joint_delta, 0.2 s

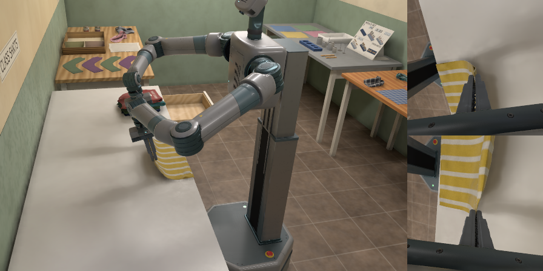R joints 79 39 -96 105 91 -84 -25, 516 -185 898, -23 3 -97, 97 1 -23, 3. L joints 71 31 -85 103 86 -91 -19, 516 116 898, -23 -4 -97, 97 -1 -23, 3. Torso joints 775. Base. Camera 679 1534 1805, -23 -84 -49, -97 24 4

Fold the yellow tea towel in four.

R487474501423490509450497 L495477496424482510447503 B500500500
